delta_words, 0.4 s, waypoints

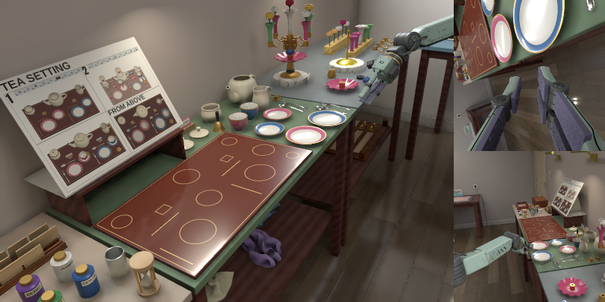R 444 543 1291, -67 63 -39, 54 78 32, 21. Base. Camera 643, -4 49 87, 100 9 0

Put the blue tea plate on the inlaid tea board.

R left 19 down 35 away 45 tipnear 3 cw 21 tipleft 9
